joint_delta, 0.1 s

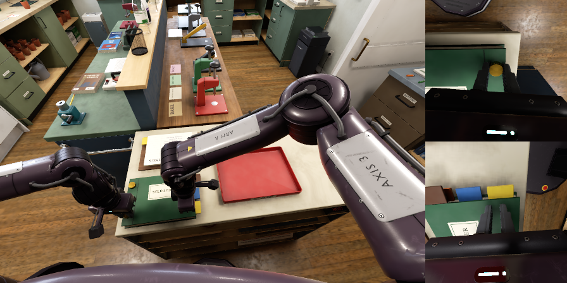R joints 96 -13 -120 90 -59 5 91, 346 107 46, 0 0 -100, -98 -21 0, 13. L joints 81 83 -110 129 -67 -19 139, 293 314 52, 0 0 -100, -10 99 0, 22. Torso joints 817. Base. Head 4 50. Camera 131 9 663, 63 5 -77, 7 -100 0

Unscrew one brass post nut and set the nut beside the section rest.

R498498498498500500500500 L484500518499496501723490 B500500500
